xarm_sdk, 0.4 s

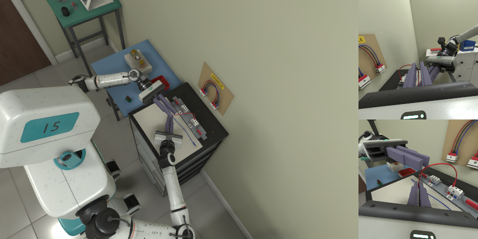R 513 50 52, 58 75 -33, 75 -64 -15, 5. L 510 36 136, 18 -98 -11, -98 -18 0, 14. Base. Camera 191 -350 1128, 30 31 -90, 83 -56 8
right.set_servo_cartesian([512.6, 49.7, 51.5, -155.2, -68.5, 26.0])
right.set_gripper_position(31)
left.set_servo_cartesian([510.3, 35.9, 136.3, -179.9, -83.9, -79.6])
left.set_gripper_position(91)
base.move(0.0, 0.0, 0.0)

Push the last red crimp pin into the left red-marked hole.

right.set_servo_cartesian([521.5, 49.1, 55.4, -158.9, -67.5, 28.9])
right.set_gripper_position(0)
left.set_servo_cartesian([506.7, 75.8, 140.3, -179.5, -83.8, -79.7])
base.move(-0.1, 0.0, 0.0)
